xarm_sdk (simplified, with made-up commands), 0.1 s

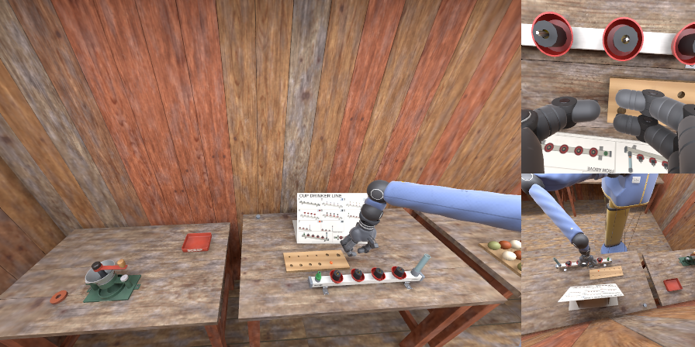R 568 -603 127, 0 -1 -100, 18 98 -1, 15, tips 0 -20 158, 15 17 159, -15 17 160. Base. Camera 143 -32 883, 85 -20 -50, -23 -97 -1
arm.set_servo_cartesian([568.4, -602.7, 127.4, -179.4, -0.2, 169.8])
arm.set_gripper_position(81)
arm.move_thumb(0.0, -20.0, 157.9)
arm.move_index(15.2, 17.1, 159.4)
arm.move_middle(-15.2, 17.0, 159.7)
base.move(0.0, 0.0, 0.0)

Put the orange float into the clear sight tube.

arm.set_servo_cartesian([578.9, -581.4, 115.1, -179.5, -0.1, 169.8])
arm.set_gripper_position(89)
arm.move_thumb(0.0, -20.1, 158.7)
arm.move_index(15.2, 18.8, 160.3)
arm.move_middle(-15.2, 18.3, 160.6)
